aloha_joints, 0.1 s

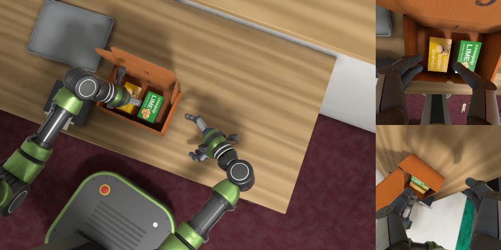R joints 8 0 86 72 -74 117, 491 -91 896, -4 61 -79, -63 -64 -45, 104, tips 0 -61 145, 12 60 147, -12 60 147. L joints 0 -7 104 38 -79 96, 476 158 887, 20 3 -98, 20 -98 1, 61, tips 0 40 145, 12 -39 146, -12 -39 146. Torso joints 735. Base. Camera 326 -180 2309, 13 8 -99, 56 -83 0
[0.000, -0.125, 1.822, 0.667, -1.384, 1.672, 0.49, 0.000, 0.040, 0.145, 0.012, -0.039, 0.146, -0.012, -0.039, 0.146, 0.133, 0.000, 1.509, 1.251, -1.296, 2.039, 0.82, 0.000, -0.061, 0.145, 0.012, 0.060, 0.147, -0.012, 0.060, 0.147, 0.735, 0.000, 0.000, 0.000]

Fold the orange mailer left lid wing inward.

[0.291, -0.248, 1.901, 0.924, -1.399, 1.609, 0.48, 0.000, 0.040, 0.145, 0.012, -0.039, 0.146, -0.012, -0.039, 0.146, 0.112, 0.087, 1.321, 1.306, -1.189, 2.308, 0.83, 0.000, -0.061, 0.145, 0.012, 0.059, 0.147, -0.012, 0.059, 0.146, 0.735, 0.000, 0.000, 0.000]
